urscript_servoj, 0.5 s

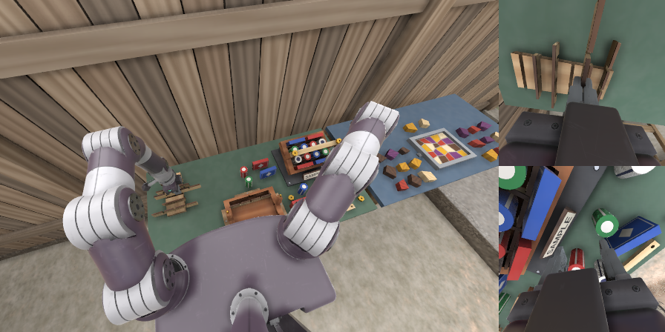R joints 54 56 19 82 0 22 -8, 312 -540 100, 0 0 -100, -72 -69 0, 57. L joints 1 45 35 84 0 17 -91, 448 198 99, 0 0 -100, -100 0 0, 5. Torso joints 883. Base. Camera 8 -22 904, 50 -16 -85, -31 -95 0
servoj([0.9498, 0.9828, 0.3300, 1.4363, -0.0026, 0.3877, -0.1376]) # right
rq_move(99) # right
servoj([0.0233, 0.7888, 0.6036, 1.4575, -0.0074, 0.2906, -1.5866]) # left
rq_move(240) # left
set_torso([0.883])
set_base([0.000, 0.000, 0.0000])

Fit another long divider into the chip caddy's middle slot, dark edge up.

servoj([0.9492, 0.9817, 0.3304, 1.4374, -0.0025, 0.3868, -0.1372]) # right
servoj([-0.2905, 0.6856, 0.6735, 1.5958, 0.0218, 0.1901, -1.3033]) # left
rq_move(255) # left
set_base([0.000, 0.000, 0.0002])
